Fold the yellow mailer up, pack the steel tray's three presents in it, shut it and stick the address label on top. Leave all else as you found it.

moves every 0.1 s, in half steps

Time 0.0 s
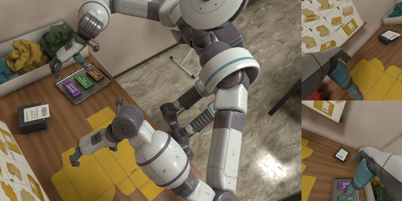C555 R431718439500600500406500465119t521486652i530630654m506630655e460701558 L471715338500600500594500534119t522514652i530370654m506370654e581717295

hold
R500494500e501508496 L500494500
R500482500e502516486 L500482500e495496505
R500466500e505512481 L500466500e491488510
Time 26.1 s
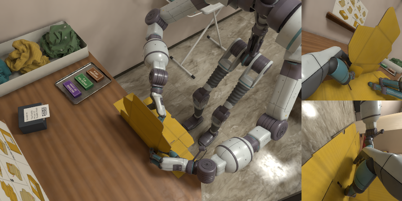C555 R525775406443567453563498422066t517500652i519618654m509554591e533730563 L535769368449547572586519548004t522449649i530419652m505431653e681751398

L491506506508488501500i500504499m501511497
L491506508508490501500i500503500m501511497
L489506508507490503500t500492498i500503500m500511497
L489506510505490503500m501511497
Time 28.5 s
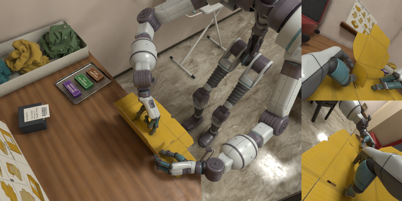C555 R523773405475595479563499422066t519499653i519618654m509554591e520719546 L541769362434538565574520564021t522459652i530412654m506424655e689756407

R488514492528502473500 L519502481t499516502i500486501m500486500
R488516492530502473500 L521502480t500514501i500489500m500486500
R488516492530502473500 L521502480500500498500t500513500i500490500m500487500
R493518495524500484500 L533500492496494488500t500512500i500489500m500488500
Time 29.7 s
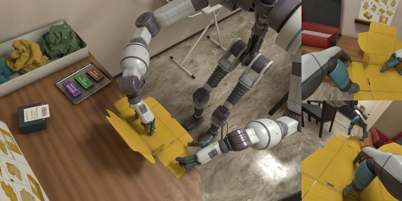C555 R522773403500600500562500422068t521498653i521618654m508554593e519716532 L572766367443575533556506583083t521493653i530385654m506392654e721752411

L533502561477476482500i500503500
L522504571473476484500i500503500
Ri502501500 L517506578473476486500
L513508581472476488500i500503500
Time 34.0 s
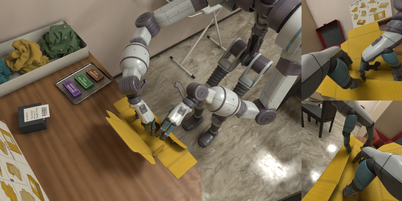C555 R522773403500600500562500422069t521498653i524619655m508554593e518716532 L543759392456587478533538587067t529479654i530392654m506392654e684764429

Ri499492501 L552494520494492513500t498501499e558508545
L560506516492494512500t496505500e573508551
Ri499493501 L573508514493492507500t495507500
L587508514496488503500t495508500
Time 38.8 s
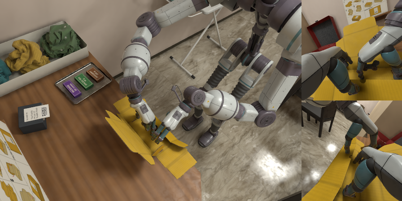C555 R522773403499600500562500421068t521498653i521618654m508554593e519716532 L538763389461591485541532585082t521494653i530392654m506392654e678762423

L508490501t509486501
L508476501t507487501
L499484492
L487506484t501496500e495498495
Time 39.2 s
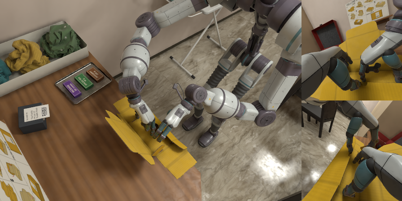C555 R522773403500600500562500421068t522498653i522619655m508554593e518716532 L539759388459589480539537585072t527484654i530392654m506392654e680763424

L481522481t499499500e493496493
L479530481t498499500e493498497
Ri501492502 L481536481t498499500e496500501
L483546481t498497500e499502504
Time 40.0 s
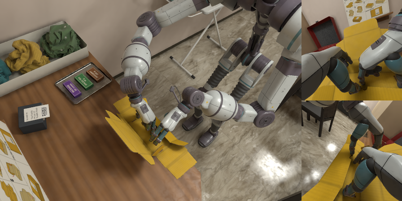C555 R523773404499600500561501421068t522498653i520618655m508554593e519716532 L535761386460591485541532586081t522493653i530392654m506392654e675761421

hold
hold
hold
Ri505491501 L494544487t498494501
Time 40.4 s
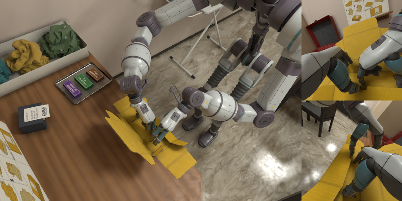C555 R522773404499600500561500421068t522498653i520618654m508554593e519716532 L535761386461591487541530586080t523492653i530392654m506392654e675761421

L503526493
L508506501t497496501
R496522503509498505500 L515492508485494509500t496497501e530506519
Ri502491502 L527488518490490512500e533508527
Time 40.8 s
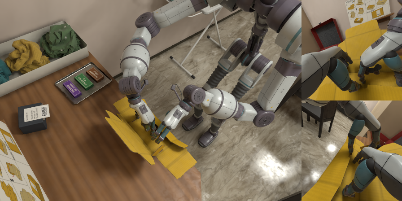C555 R522773403500600500561500421068t522497653i523619654m508554593e518716532 L538759387459589481537535586076t521489654i530392654m506392654e677762423

R499522504 L537490526494486513500t497500500
Ri501491502 L544496533494488511500t498501500
R499522504i501491502 L548500531494490511500t499502499
Ri501491502 L555508523494494511500t500503499e572504531
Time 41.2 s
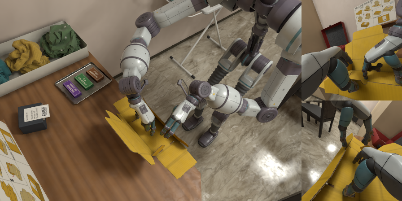C555 R522773403500600500562500421068t522497653i523618655m508554593e519716532 L547757394453585475527541587077t519489654i530392654m506392654e686765432

L564512520491496510500e583500523
Ri500491502 L578510517493492505500t502502500e586498528
L590508515498486502500t502502500e580498539
L598504514502482498500e574496544
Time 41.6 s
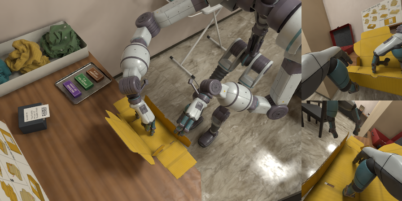C555 R522773403500600500562500421068t522497653i522617655m508554593e519716532 L565758397452582469519544587079t521492653i530392654m506392654e703765438

Ri500492501 L600506514503480495500e571494547
L597510510503480493500e567490548
L589522510503480493500e564488544
Ri500492500 L558550505e552490532
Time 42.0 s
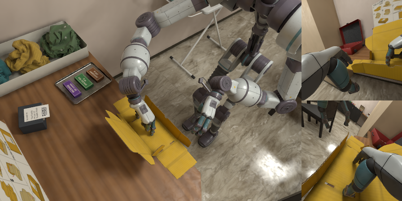C555 R522773403500600500562500422068t522498653i522617655m508554593e519716532 L585761399459584465509542590080t521492653i530392654m506392654e718762447

L520576499502494498500e534492519
L494580489e509498507
Ri501493501 L481564483e493500497
L474540478e480506489
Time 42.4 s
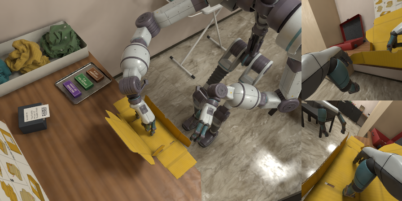C555 R522773403500600500562500422068t522498653i521618654m508554593e519716532 L584775397460584464508542590080t521492653i530392654m506392654e722762449

L471514474e471508485
L481504483e480506489
Le491502497
L498502498
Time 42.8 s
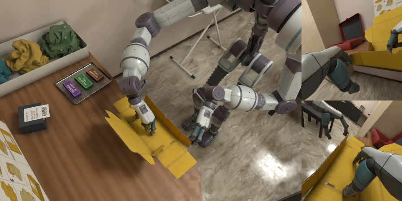C555 R522773403500600500562500422068t522498653i521618654m508554593e519716532 L580776394460584464508542590080t521492653i530392654m506392654e718763447

Ri500493502
L495502495502500498500t500499500i500502500m500502500
L475496472513502496500t500495500i500506500m500505500
L453488449527504491500t500492500i500509500m500508500e433508452
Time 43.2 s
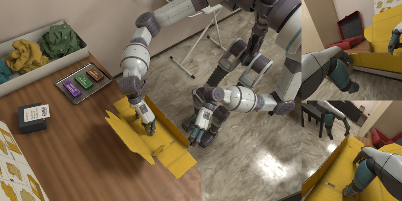C555 R522773403500600500562500422068t522498653i521618655m508554593e518716532 L577775391462587470509536593073t521489653i530396654m506396654e715764445

L443484451533506490500t500489500i500510500m500510500e416508447
L448486466533504490500t500489500i500510500m500511500e416506457
L454488481531504491500t500490500i500510500m500511500
L456486491529506491500t500491500i500510500m500511500
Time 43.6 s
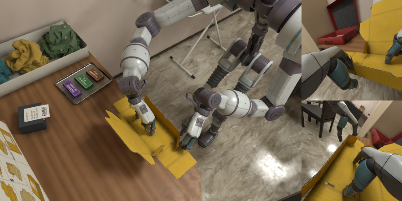C555 R522773403500600500562500422068t522498653i521618655m508554593e519716532 L567772385467594492514513598047t521477653i529409655m506409655e697765436

L459490499527508491500t500491500i501511500m500511500
L462492502525508492500t500490500i501512500m500511500e444494459
Ri501493500 L468492505521510494500t500490500i500512500m500510500e462490456
L476494504518514499500t500496500i500498500m500510500
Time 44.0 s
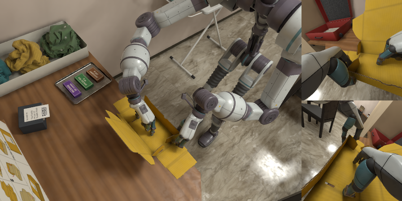C555 R522773403500600500562500422068t522497653i521618654m508554593e519716532 L560770387472595511521495598025t518467654i530421655m506423655e686764429

L479496508518516501500t504493498i500504498m500500499
L479496510516516501500t505485496i500509497m500500498
Ri501494501 L482498511511516502500t506479493i500516495m500502497
L485500509505516505500
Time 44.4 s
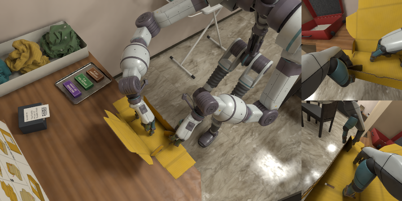C555 R521773403500600500562500421067t522498653i520616654m508554593e519716532 L557769390473594523533486593011t519458651i530429652m506425653e683763426

Ri502496502 L489498508503516508500t506484495i500511497m500506498
L491498510503518508500i499507499m500507499
Ri503498501 L493498507503518508500t506488497m500507498
L493500507503516506500t505489497i500505498m500509497
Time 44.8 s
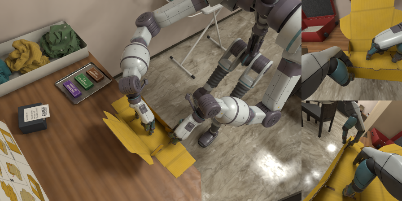C555 R521773403499600500561500421066t522498653i520613655m508554593e519716532 L556769392473592529546486588003t520454650i529432652m506427653e686762423

Ri504501501 L493500507503516506500t505488497i500507498
Ri503502501 L495502507501516506500t505487497m501508498
Ri504504500 L497502505501516508500t505486496i500508498
Ri503505500 L499504504503516508500t505485495i500509497m501508497
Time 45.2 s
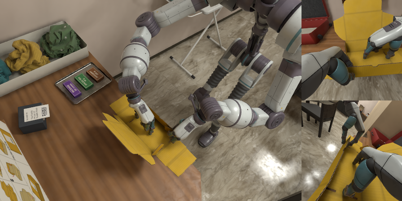C555 R521773403500600500561500421065t521497653i521613656m508554593e519716532 L556769394473590533557487581002t520454651i530432653m506431653e689761420

Ri503506499 L499504504503516508500t505485495i500510496
Ri503507499 L499504504501516508500t505486496i500510497
Ri503508499 L499504504502514510500t504486496i500509497m500506498
Ri502508499 L498506502504514510500t504487496m500505498
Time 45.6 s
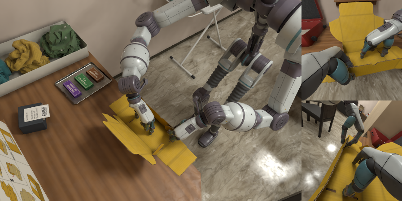C555 R521773403500600500561500421066t521497653i522614655m508554593e518716532 L556769394471588538566490574002t521454652i530432653m506433652e694760418

Ri502509499 L496506503t504488497i499507498m500503499
Ri502509498 Lt503490497i499506498m500502499
Ri502509498 Lt502491497i500505498
Ri502509498 Lt502493498i500504499m500501500
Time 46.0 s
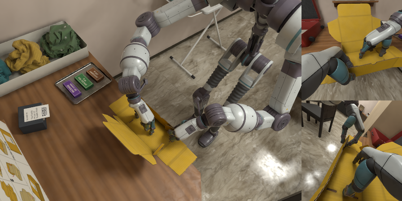C555 R521773404500600500562500421068t521497653i522617654m508554593e519716532 L556769395471587539568490573002t521455652i529432653m506433652e695760417

Ri501508499 L498506500t502495499i500502499
Ri501507499 L503504493498494498500t501498500i500501500m500501500
L508504485495490497500t500499500i499500500m500500499
Ri501503500 L513504480495486497500t500500499i500499500m500499500
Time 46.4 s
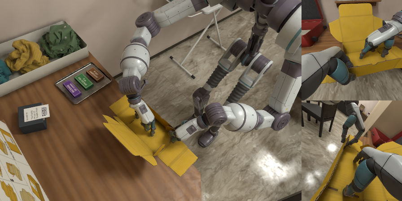C555 R522773403499600501562501421071t522498653i522625653m508554593e519716532 L558769393470588536564490576004t522457653i529431654m506433652e695760418

Ri501500500 L514504475497486496500
Ri501497501 L514504475497486494500t500500499i500499500m500498500
Ri501495501 L514502475495486495500t500501500i500497500m500497500e504500499
Ri501494502 L514502477495486495500t499505500i500492500m500491500
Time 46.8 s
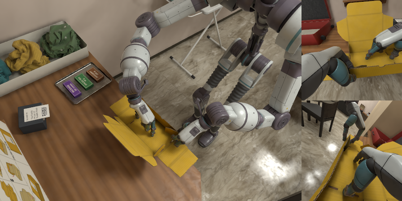C555 R522773403499600501562501421071t521498653i521625653m508554593e519716532 L561769388470590531556491582012t522461653i529428654m506430653e696760419

Ri501493502 L514502475495486495500t499510500i500488500m500487501
Ri501491502 L514502475497486496500t500514500i500486501m500485502
Ri501491502 L514502477497486496500t500516500i501487501m500486502
Ri501490502 L514502477497486494500i501488501m500488501
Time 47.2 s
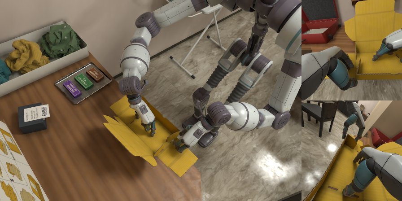C555 R522773403499600500562501421071t521497653i521624653m508554593e519716532 L564769383469592526546491588046t521478653i530412655m506411655e697761420

Ri501489502 L514500475495488495500t500509500i500489500m500489500
R501520504504500510500i502488502 L517500467500494502500t500504501i500492500m500492500
R501520506498500514500i502487502 L518500461506500511500t500501501
R501520508497498517500i502486502 L513500457509510519500
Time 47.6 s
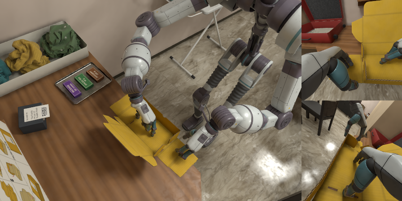C555 R522773403495600496562500421072t521496653i521623653m508554593e519716534 L568768376465590526544491589061t521483654i530402655m506402655e700760419

R501520508497498519500i501486503 L506500461514518524500
R499520508497500517500t500502500i502485503 L500500462517522528500
R499520508499500516500i502484503 L498498462517522530500
R497520507502500512500 L494500463515524528500
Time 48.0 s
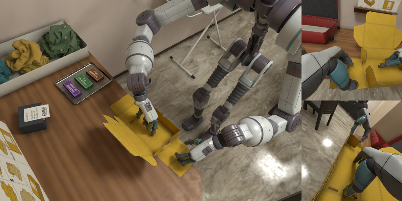C555 R523773403487599490562501421070t521498653i520621654m508554593e519717538 L568767369455580540558491581060t521483654i530402655m506402655e708757414

Ri502484502 L488500464515524528500
Ri503484502 L478500463514526526500
L468502465514528524500
Ri503485502 L458504464514530522500
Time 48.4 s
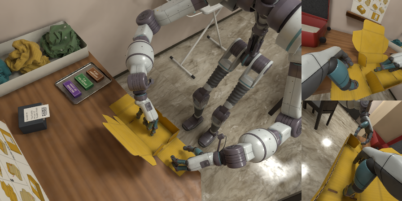C555 R523773403486598489562500421068t521498653i520618654m508554593e519717539 L563767362452564559576497565060t521483654i530402655m506402655e708752404

Ri503486502 L451506463514530522500
Ri504486502 L449504464514530522500
L449504464513530520500
L447504464512530520500
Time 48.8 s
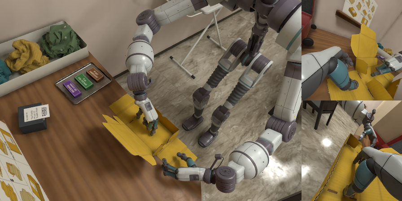C555 R523773403486598489562500421067t521498653i521617654m508554593e519717539 L553766355458550576589504546060t521483654i530402655m506402655e691749395

L445506464511530518500
L434516468509526517500
Ri504487502 L426522472506520513500
L449520484505510505500
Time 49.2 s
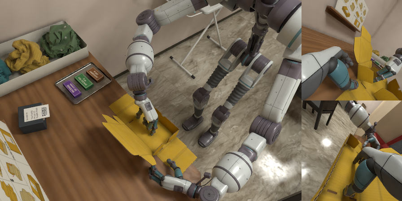C555 R523773403486598489562500421067t521498653i521617655m508554593e519717539 L539769350467540586594513530060t521483654i530402655m506402655e664742388

Ri503488502 L481508493
Ri503488502 L500506498
Ri503489502
L496504501
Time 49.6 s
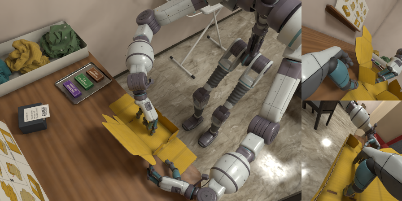C555 R523773403486598489562500421066t521498653i522616655m508554593e519717540 L539769349467540586594512531060t521482654i530402655m506402655e661740387

Ri503490502 L481508519500496500500
Ri503491502 L470510541500494500500
L476510553498494502500
Ri502491501 L490506550499494504500
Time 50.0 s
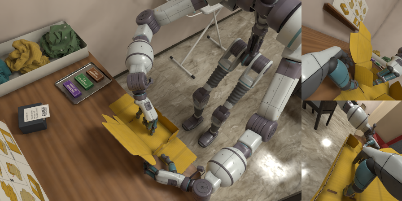C555 R522773404486598489562500421067t521498653i522617656m508554593e519717540 L534770358464540584593514534060t521482654i530402655m506402655e662745392

Ri502491501 L504504548499496506500
Ri502492501 L514502546497496509500
L506502546496496511500
Ri503493501 L492502548498496511500
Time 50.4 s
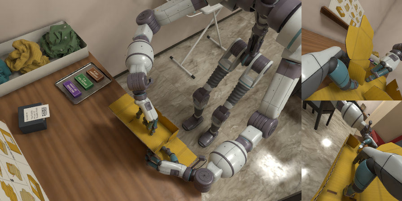C555 R523773403486598489562500421066t521498653i521616655m508554593e519717540 L536770368458540581591521536061t521483654i530401655m506402655e669752401

Ri503494501 L479502546497498509500
L475506543497498507500i500501500
L477510534499498506500
Ri502494501 L482516527t501500499i500502500
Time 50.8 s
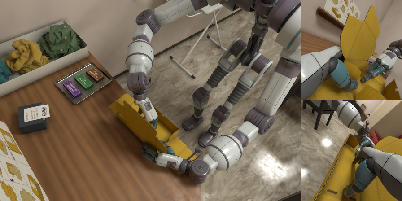C555 R522773404486598489562500421067t521498653i522616655m508554593e519717540 L531771376455539580589526538061t521483654i530401655m506402655e669755408

Ri502495501 L490522516500500502500
L495524505t500500499
L498522500
Ri502496501 Lt494502500
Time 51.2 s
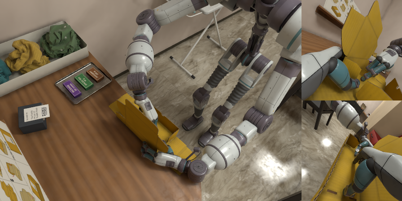C555 R522773404486598489562500421067t521498653i522616655m508554593e519717540 L531773377455538580589526538058t528480652i530401655m506402655e667756409

Lt492502501
Lt490503501i500503500
R496520503t500503500i501497500 Lt489504500
R490504512t500507501i500495500 Lt487504500
R480482524t500510500i500492500 Lt486505499i500503499
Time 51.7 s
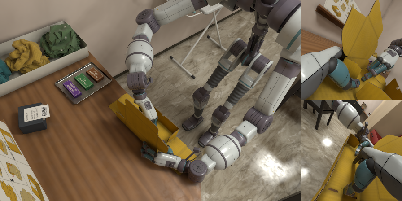C555 R522773405486598490562501421065t521501653i521618654m508554593e519717540 L531773377455538581589525538058t528480653i530402655m506402655e667756409

R463456535t500511500i501488500 Lt485505499
R451440545t500511500i500490500 Lt483505499
R440454553500502498500t500510500i500490500e480462550 Lt482504499
R429476559497504494500t500509500i500494500 Lt482504499i501500500
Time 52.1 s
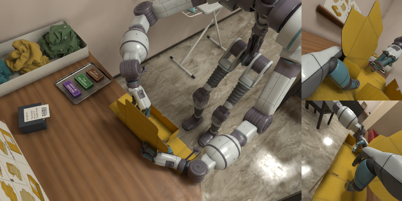C555 R511762416485598491561502421041t521516653i521601655m508554593e515710548 L530773377455538581589525538059t526481653i529403654m506402655e667756409

R419492562495506493500t500504500i500494500m501500499 Lt481504499
R419500562493508493500t500498500i500499500 Lt480504499
R419504560493508493500t500499500i500496500
R418502558493510493500t500502500i500496500 Lt479504498i500500501
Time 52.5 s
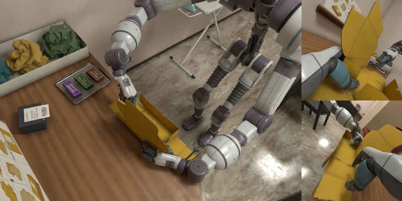C555 R494761429489598486557495418038t521517653i521597655m509554592e515707561 L530773377455538581589524538059t525481654i530402654m506402655e667756409

R421502552495514495500t501513499i502487499m500500497 Lt479505498
R426502541500518500500t500502500i500499500m500500501e497480529 Lt478505497
R443502513509524505500 Lt478505497
R462502490516528510500 Lt477505497
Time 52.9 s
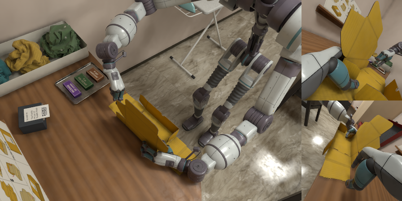C555 R480761436487599490543497410032t521521653i522594655m509554593e514703567 L530772378455538581589524538060t524482653i530401655m506402655e667755409

R476504476518530513500 Lt477505497
R477504473519530515500i500501500
R475508474517530515500 Lt476505497
R476518478516528513500
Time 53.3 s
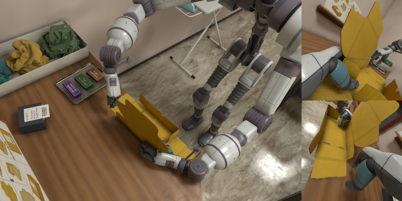C555 R474762432477597507522512403034t521520653i522595655m509554593e512702560 L530772378455538581589524538060t524482653i530401655m506402655e667755409

R483538483512520510500 Lt476505496i500502499
R492554491507512507500 Lt475505496
R507550503 Lt475505496
R514530512 Lt474505496
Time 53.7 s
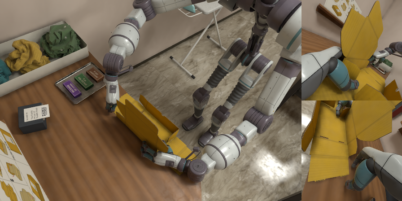C555 R474771432475596514514518403034t521520653i522596655m509554593e513705556 L530772378455538581589524538060t523482653i530402654m506402655e667755409

R515514516498502500500 L500520502494504503500
R515506518500506500500 L498520502494506503500t474505496
R513504516500508500500 L498520500494508503500
R512504514500508500500 L498520500495510505500
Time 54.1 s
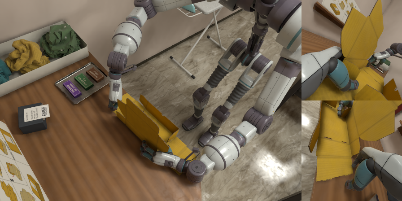C555 R477772435475596514510517402035t521520653i521597655m509554593e514706561 L530772378458538583591524535060t523482652i530402654m506402655e666754408

R515504516502508498500 L498520500495510505500t474505497
R512500514500508498500 L498520500494508503500t474505497i500501501
R498484500496500499500i501497500 L500520500494506503500
R482468487491492497500e490482504 Lt475505497
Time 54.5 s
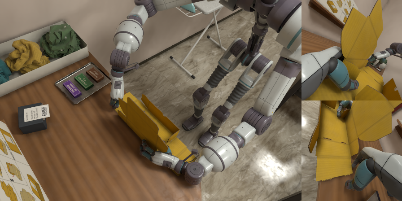C555 R478769437476596512507515401034t521520653i522596655m509554593e515705565 L530772379462538585592524530060t523482653i530402655m506402655e663753406

R477470484485484492500i500498500
R482488489478476489500i499500500
R485500494474474490500i500501500
R485500494472474490500
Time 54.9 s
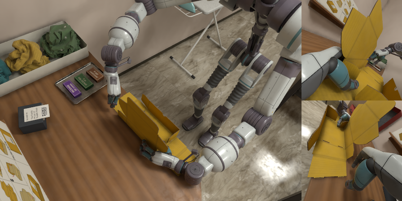C555 R476766435481598493524498403034t521520653i521595655m509554593e515703567 L530772378462538584592524530060t523482654i530402655m506402655e663753405

R485500492472474490500
R484500490472474490500 L500522500t476506497
R484502490472474490500 Lt476506496i500502499
R484502490472474490500
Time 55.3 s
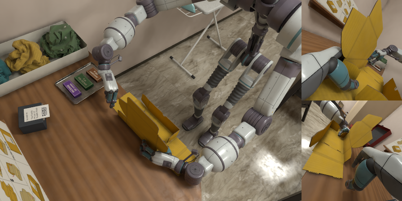C555 R473765432491595470541476412034t521520653i522596655m509554593e517708567 L530772378462538585592524530060t523482653i530402655m506402655e663753405

R485504492474474492500
R484504490476476492500 Lt476506497
R488504492485486494500 Lt477506497
hold
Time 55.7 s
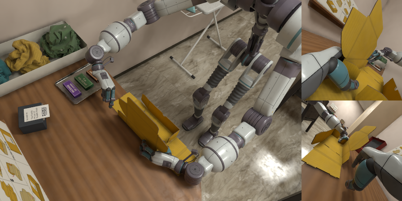C555 R471765430501590455551461423034t521520653i522596655m509554593e520714561 L530772378463538585592524530060t523483653i530402654m506402655e663753405

hold
hold
hold
hold
R497506496 Lt477506497
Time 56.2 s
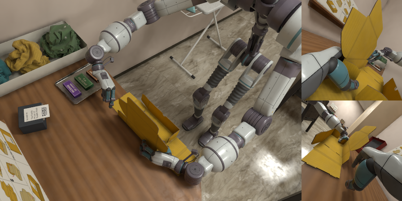C555 R471765430500590456551462423034t521520653i522596655m509554593e520714561 L530772379463538585592524530060t523483653i530402654m506402655e663753405

Li500502501
R497506496
Lt478507498
hold
hold
